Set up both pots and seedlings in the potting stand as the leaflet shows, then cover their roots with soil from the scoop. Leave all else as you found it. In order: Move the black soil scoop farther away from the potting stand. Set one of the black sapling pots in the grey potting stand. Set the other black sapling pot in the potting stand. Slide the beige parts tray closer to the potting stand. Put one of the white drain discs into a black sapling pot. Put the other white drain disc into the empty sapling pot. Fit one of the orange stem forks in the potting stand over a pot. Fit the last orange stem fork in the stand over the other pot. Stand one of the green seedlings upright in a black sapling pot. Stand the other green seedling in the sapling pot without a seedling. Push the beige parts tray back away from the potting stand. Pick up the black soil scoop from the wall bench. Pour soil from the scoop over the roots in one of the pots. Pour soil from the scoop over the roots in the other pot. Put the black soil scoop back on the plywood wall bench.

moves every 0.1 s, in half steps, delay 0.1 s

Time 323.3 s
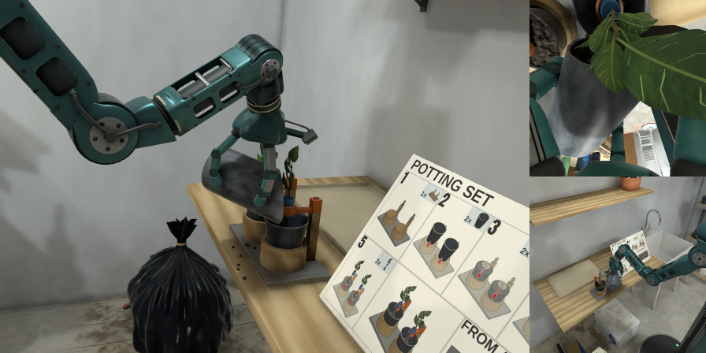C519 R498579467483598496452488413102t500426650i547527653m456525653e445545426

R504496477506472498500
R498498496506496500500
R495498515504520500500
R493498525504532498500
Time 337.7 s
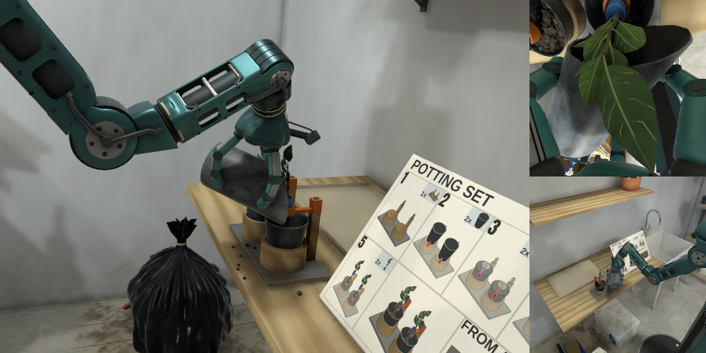C519 R498578465479598507460498408102t500426650i547527653m456525653e446546422

hold
hold
hold
hold
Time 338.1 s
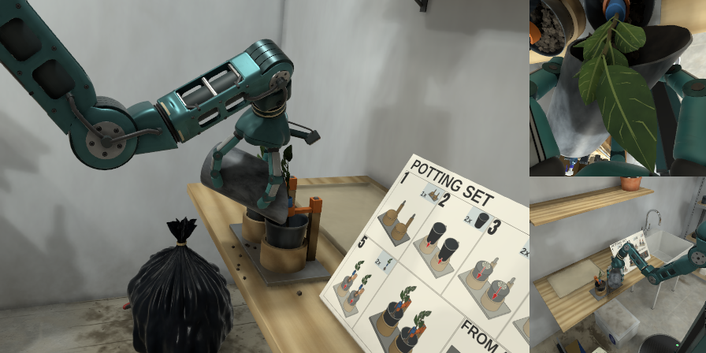C519 R498578465479598507460498408102t500426650i547527653m456525653e446546422

hold
hold
hold
hold
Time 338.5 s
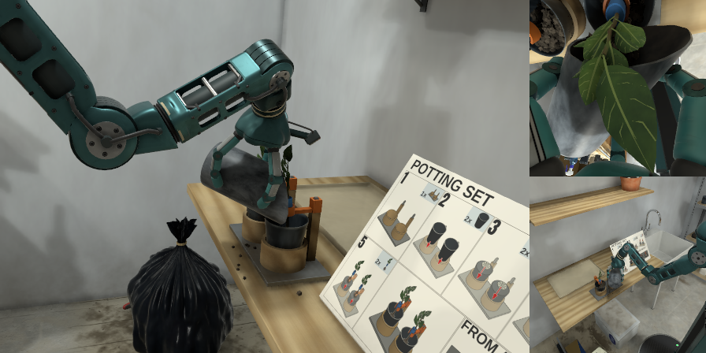C519 R498578465479598507460498408102t500426650i547527653m456525653e446546422

hold
hold
hold
hold
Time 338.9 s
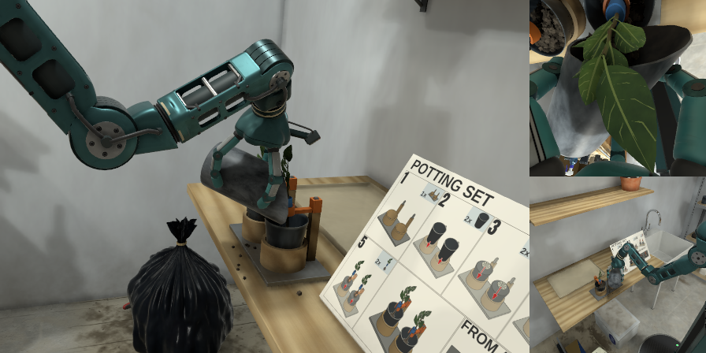C519 R498578465479598507460498408102t500426650i547527653m456525653e446546422

hold
hold
hold
hold
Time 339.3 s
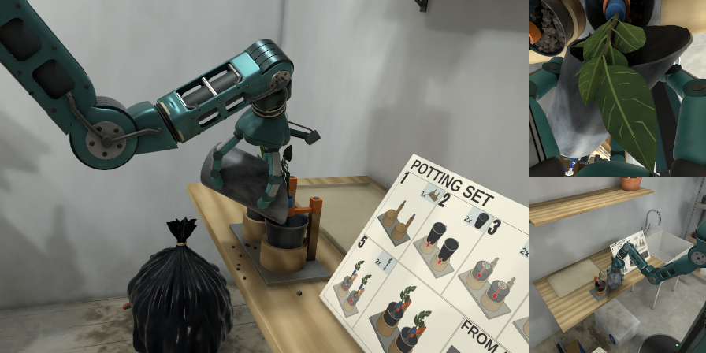C519 R498578465479598507460498408102t500426650i547527653m456525653e446546422

hold
hold
hold
hold
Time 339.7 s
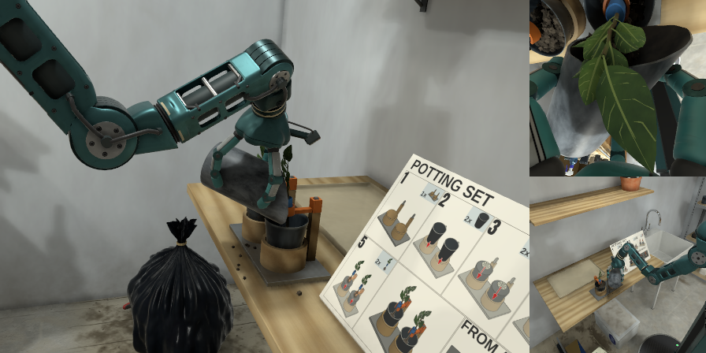C519 R498578465479598507460498408102t500426650i547527653m456525653e446546422

hold
hold
hold
hold
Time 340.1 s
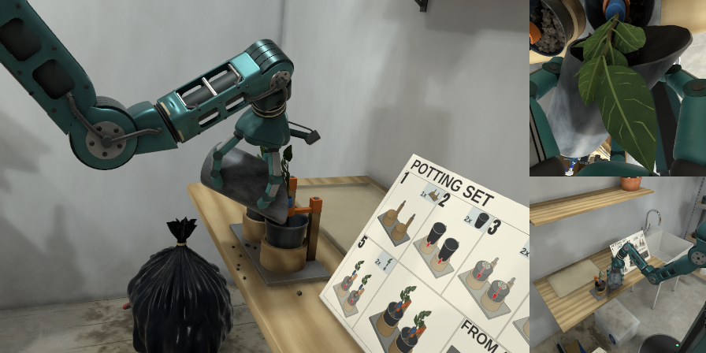C519 R498578465479598507460498408102t500426650i547527653m456525653e446546422

hold
hold
hold
hold
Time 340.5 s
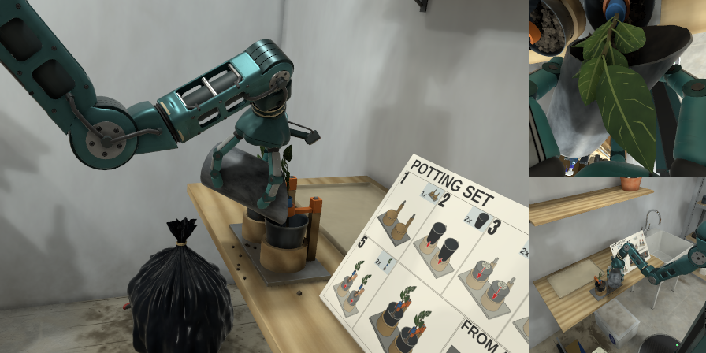C519 R498578465479598507460498408102t500426650i547527653m456525653e446546422

hold
hold
hold
hold
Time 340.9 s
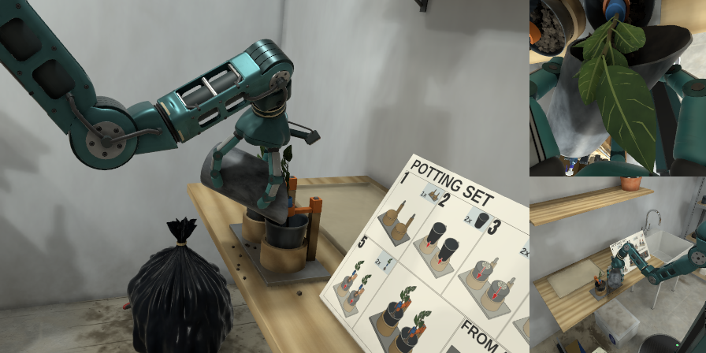C519 R498578465479598507460498408102t500426650i547527653m456525653e446546422

hold
hold
hold
hold
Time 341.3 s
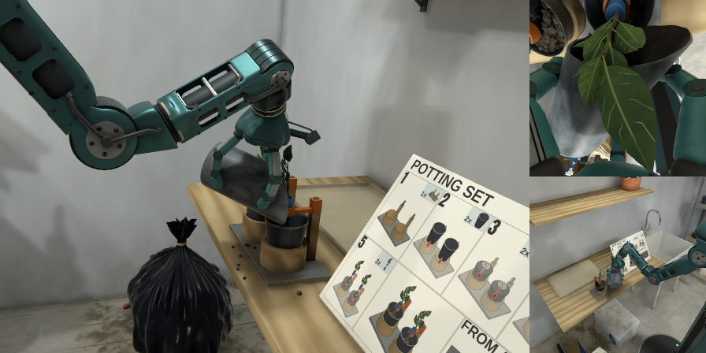C519 R498578465479598507460498408102t500426650i547527653m456525653e446546422

hold
hold
hold
hold
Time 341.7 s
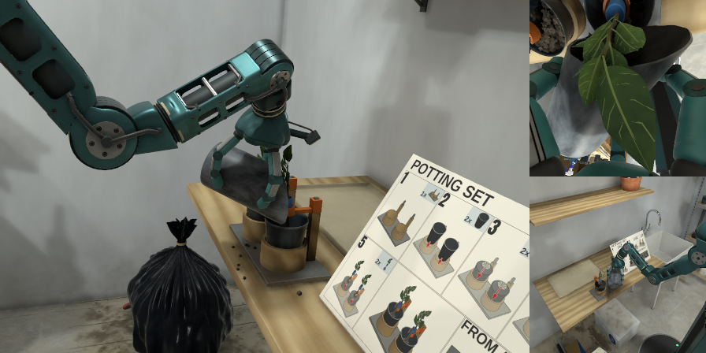C519 R498578465479598507460498408102t500426650i547527653m456525653e446546422

hold
hold
hold
hold
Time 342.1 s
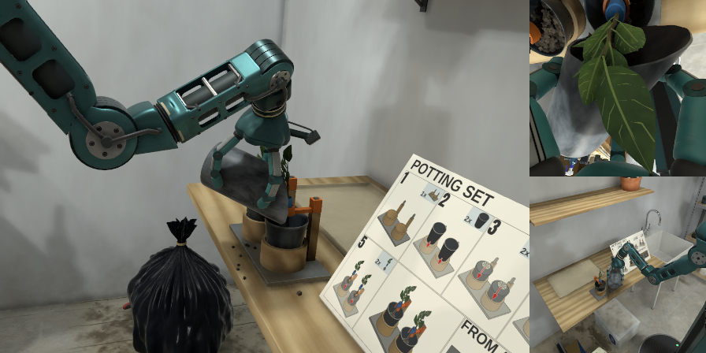C519 R498578465479598507460498408102t500426650i547527653m456525653e446546422

hold
hold
hold
hold
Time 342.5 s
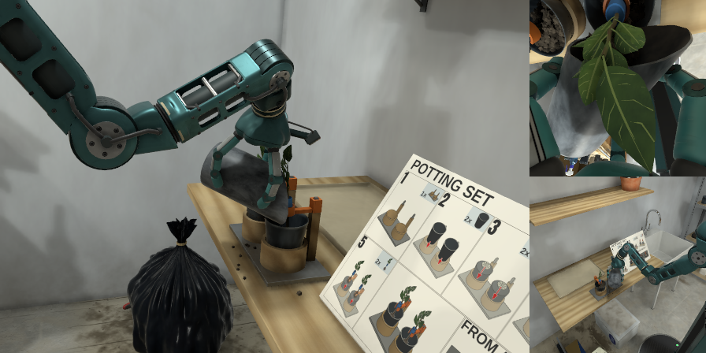C519 R498578465479598507460498408102t500426650i547527653m456525653e446546422

hold
hold
hold
hold
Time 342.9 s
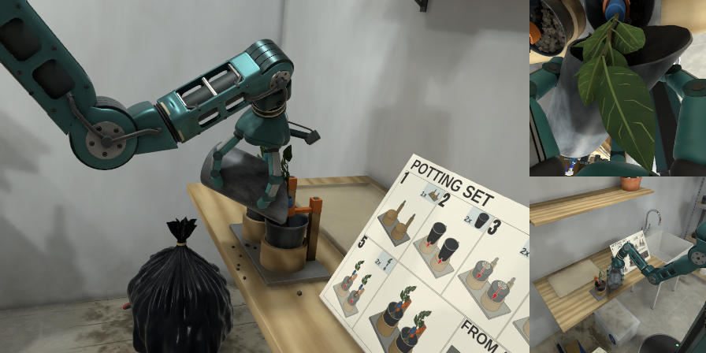C519 R498578465479598507460498408102t500426650i547527653m456525653e446546422

hold
hold
hold
hold
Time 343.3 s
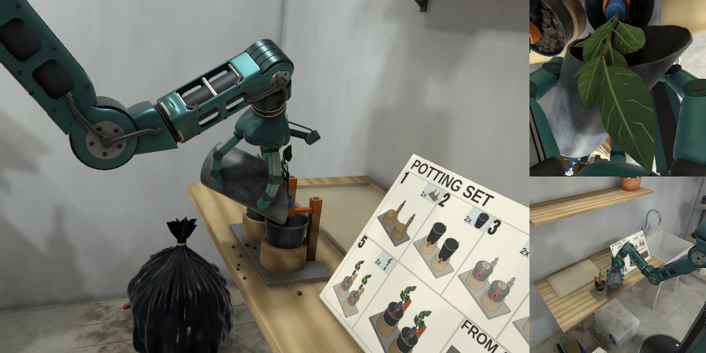C519 R498578465479598507460498408102t500426650i547527653m456525653e446546422

hold
hold
hold
hold
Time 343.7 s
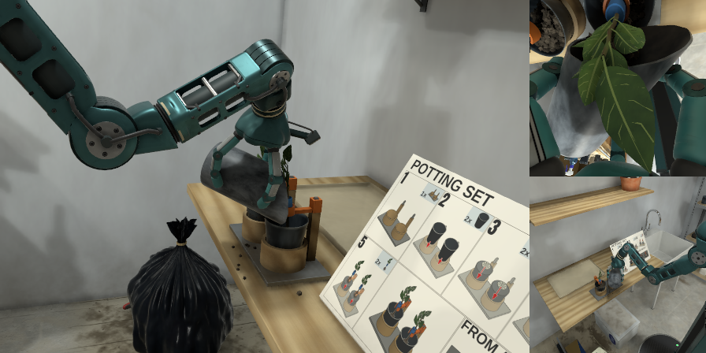C519 R498578465479598507460498408102t500426650i547527653m456525653e446546422

R501498491503486501500
R502498484503476501500
R500498496500496500500
R497496514500524500500
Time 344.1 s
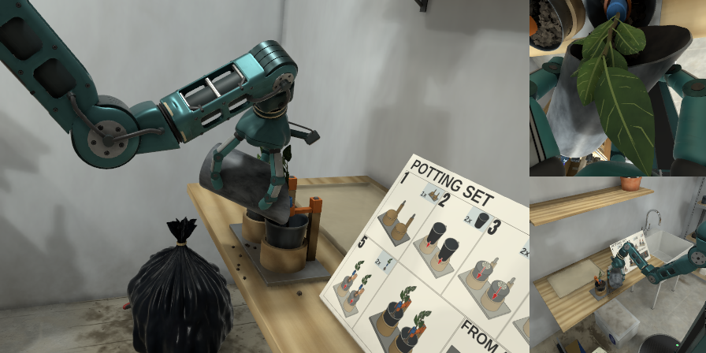C519 R498578464478597506469499405102t500426650i547527653m456525653e448545421

R495496526501538502500
R495496526501534502500
R497498508500508500500
R501498487502480499500
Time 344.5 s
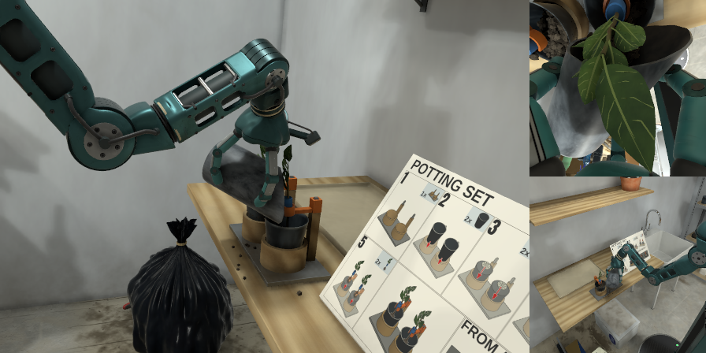C519 R498578468479597510449498414102t500426650i547527653m456525653e445546423

R505498474503466501500
R505498474503468501500
R502496495503494501500
R497496514502522499500
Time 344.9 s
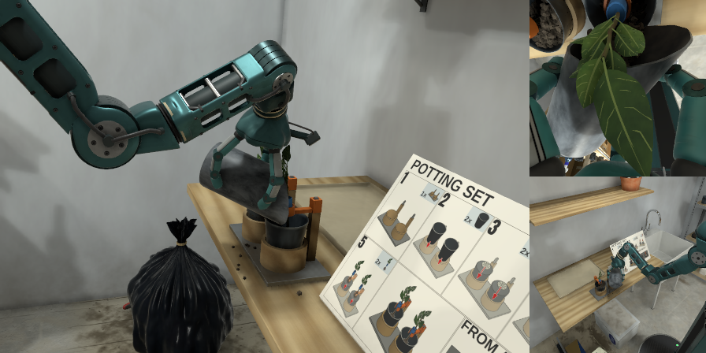C519 R498578464478597506466499406102t500426650i547527653m456525653e447545422

R494496526500534500500
R495496524501532502500
R500498504503506501500
R503498481502478499500
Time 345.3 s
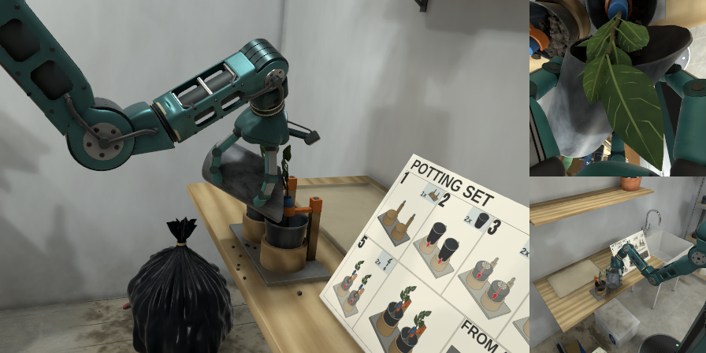C519 R498578468479597511449499414102t500426650i547527653m456525653e445546423

R506496472502464499500
R505498474503466501500
R500498494503494501500
R495496515501522502500
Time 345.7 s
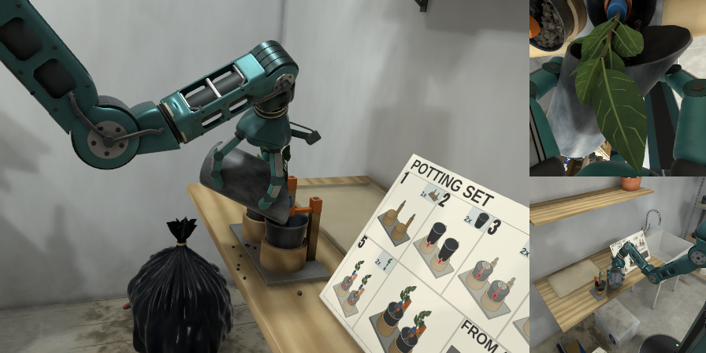C519 R499578464477597508467500406102t500426650i547527653m456525653e448545421

R494496526501534502500
R496496523503532501500
R499498503502506499500
R501498482502478499500
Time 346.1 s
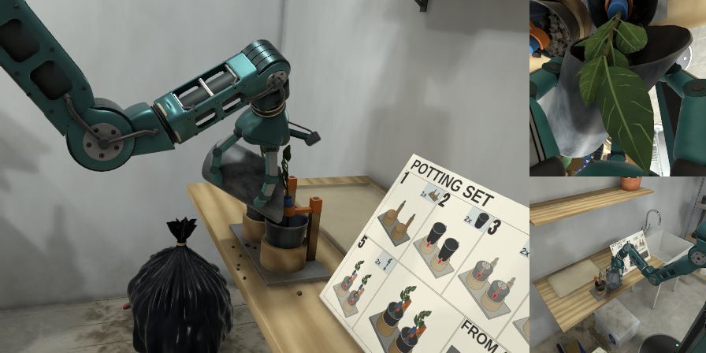C519 R498577468478597513449500414102t500426650i547527653m456525653e445547422

R506496474503464501500
R505496476503466501500
R502498495503494501500
R495498515501522502500
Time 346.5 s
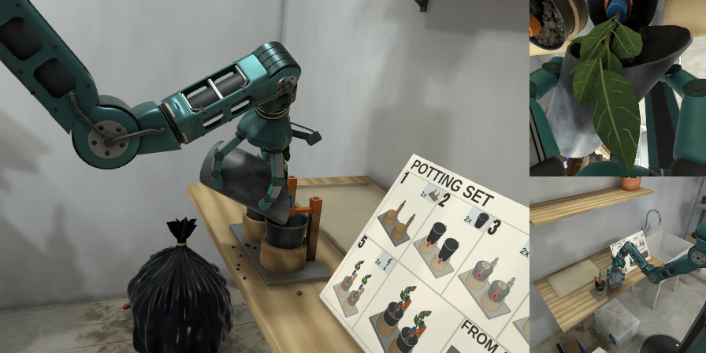C519 R499577464476597509468501405102t500426650i547527653m456525653e448545421

R493496525501534502500
R496496521502532499500
R499498503502506499500
R502498484502478499500
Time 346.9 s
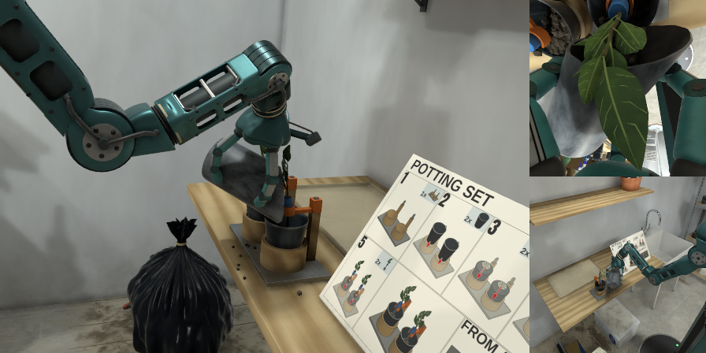C519 R498577468478597514450501413102t500426650i547527653m456525653e445547421

R506496474503464501500
R507498475501466502500
R502496495501492502500
R495496515503522501500
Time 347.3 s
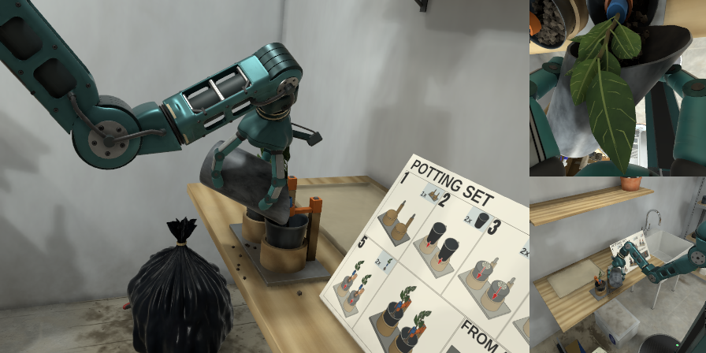C519 R499577463475596510469501405102t500426650i547527653m456525653e449544421

R493498525502536499500
R494498522502532499500
R499496503503506501500
R503496481501478502500
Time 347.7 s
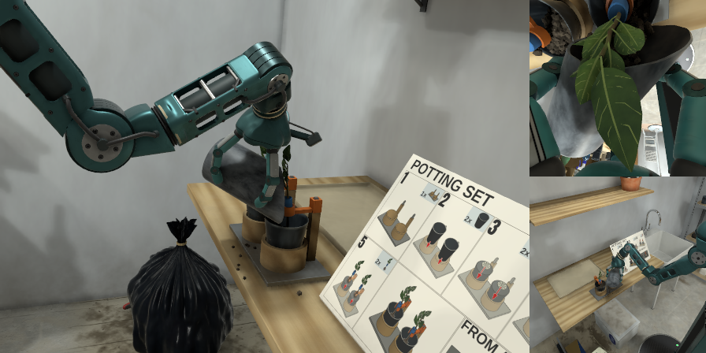C519 R498577468478596515451502413102t500426650i547527653m456525653e445547421

R506498474501464502500
R505498476503466501500
R502496495502494499500
R495496515502522499500
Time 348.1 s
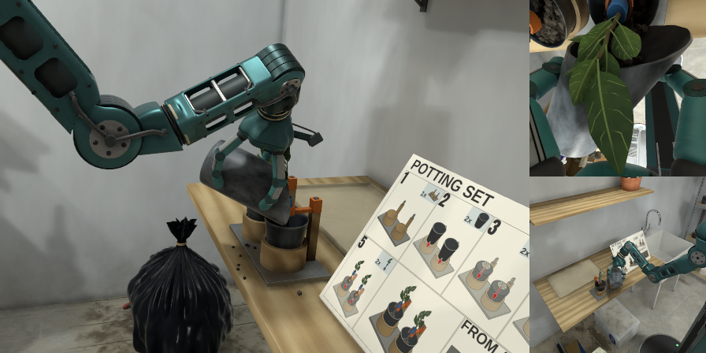C519 R499577463474596511469502405102t500426650i547527653m456525653e449544420

R491498525503534501500
R494498522501532502500
R499498503501506502500
R505498485502480499500
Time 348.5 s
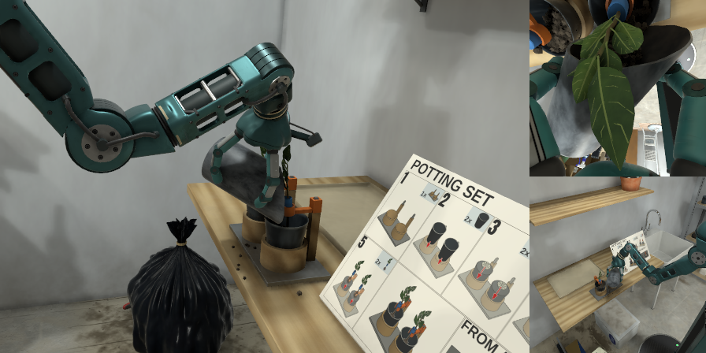C519 R498577467477596516451503413102t500426650i547527653m456525653e445547421

R507496484502480499500
R501496493
hold
hold
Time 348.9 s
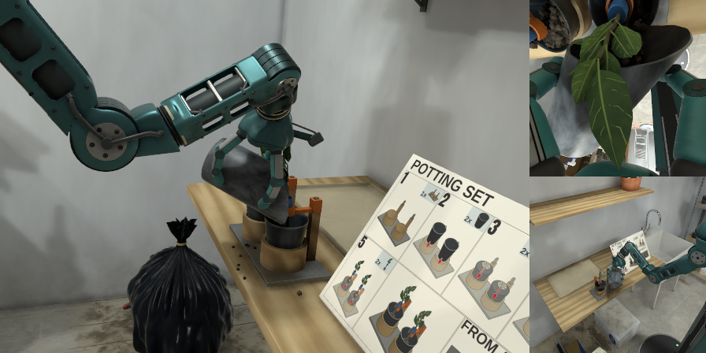C519 R499577465475596514460503408102t500426650i547527653m456525653e447545420

R498498501
hold
hold
R500500500
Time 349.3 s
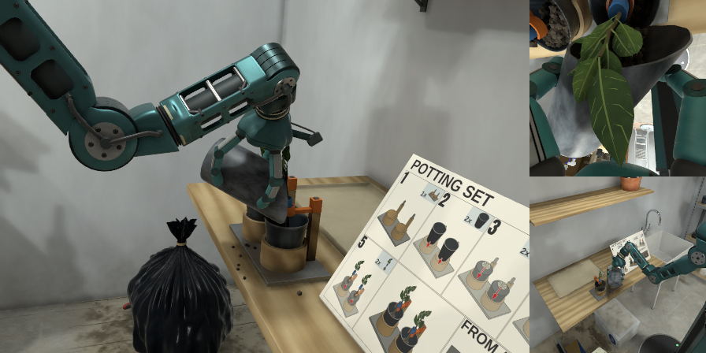C519 R498577465475596514460503408102t500426650i547527653m456525653e447545420

hold
hold
hold
hold
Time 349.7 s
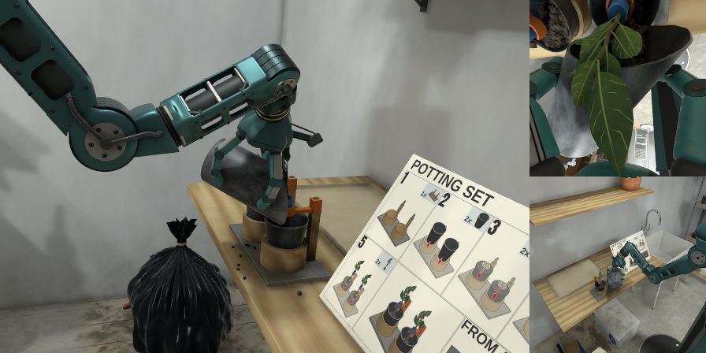C519 R498577465475596514460503408102t500426650i547527653m456525653e447546420

hold
hold
hold
hold
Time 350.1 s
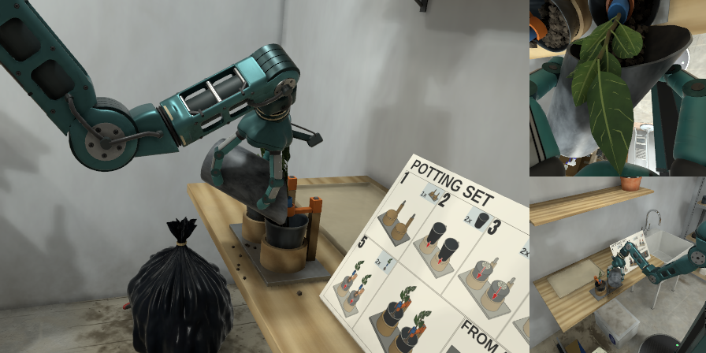C519 R498577465475596514460503408102t500426650i547527653m456525653e447546420

hold
hold
hold
hold
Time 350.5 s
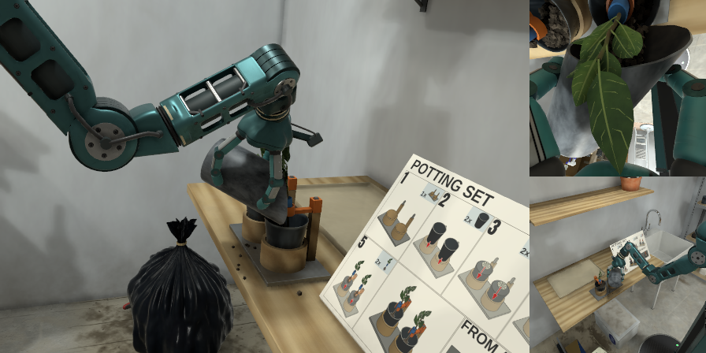C519 R498577465475596514460503408102t500426650i547527653m456525653e447546420

hold
hold
hold
hold
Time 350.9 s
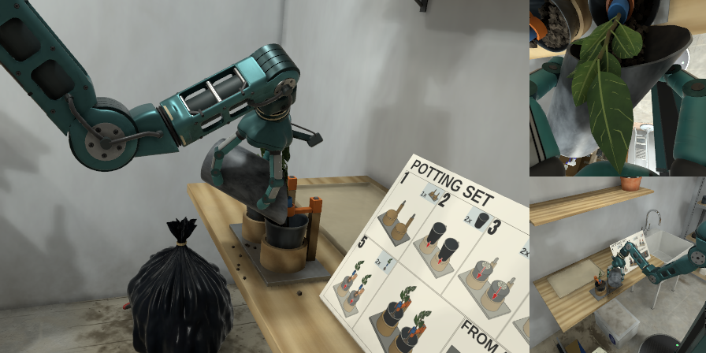C519 R498577465475596514460503408102t500426650i547527653m456525653e447546420

hold
hold
hold
hold
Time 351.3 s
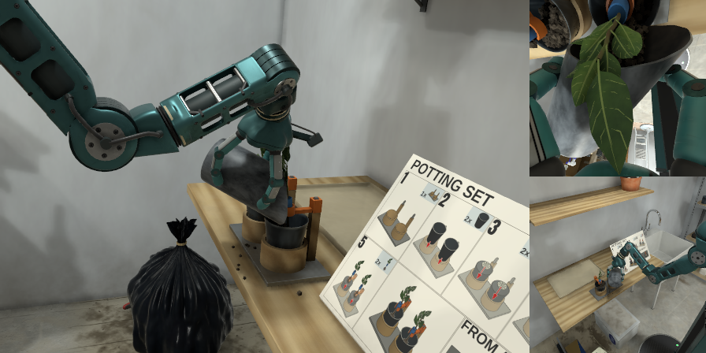C519 R498577465475596514460503408102t500426650i547527653m456525653e447546420

hold
hold
hold
hold
